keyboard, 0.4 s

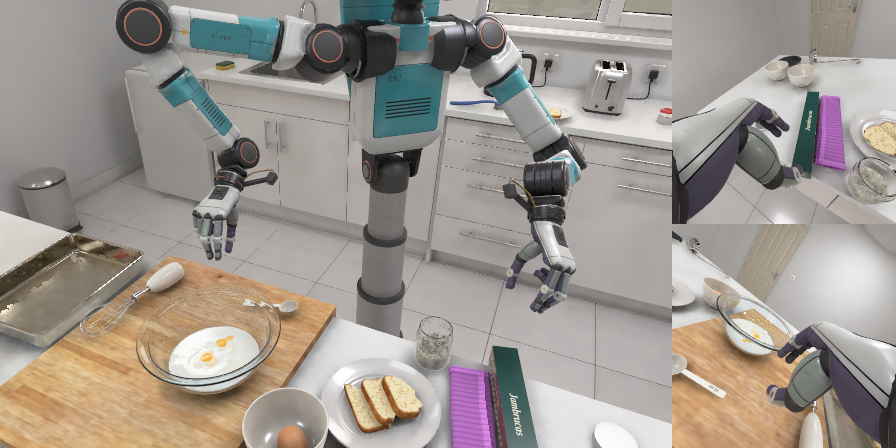R -233 598 871, -2 94 -35, -29 -34 -89, 44, tips 15 18 122, 24 77 123, 6 77 123, -9 31 78, -18 32 69. L 353 578 712, -43 88 -20, -42 0 91, 55, tips 15 -13 122, 24 -82 123, 6 -83 123, -9 -32 78, -19 -32 70. Camera 1651, 1 52 85, 100 -1 0

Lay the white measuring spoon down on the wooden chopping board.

R> a1 r1 w2 L> a1
